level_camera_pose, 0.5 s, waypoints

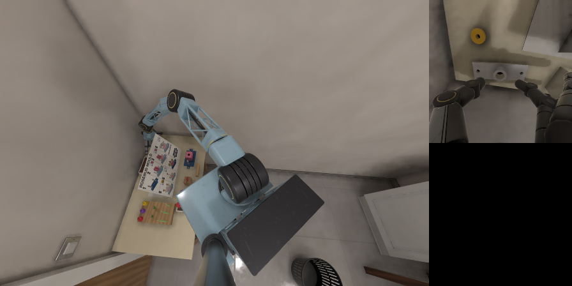R -559 1122 664, -17 98 -2, 7 -1 -100, 62, tips 0 -44 176, 30 124 157, 0 41 178, -30 125 157. Base. Camera 1181, 0 86 50, 100 0 0
R360780416483598498507499400062t500500500i500500500m500500500r500500500 B500500500

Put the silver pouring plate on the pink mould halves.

R360781416482598498507499400052t500505500i500499501m500495500
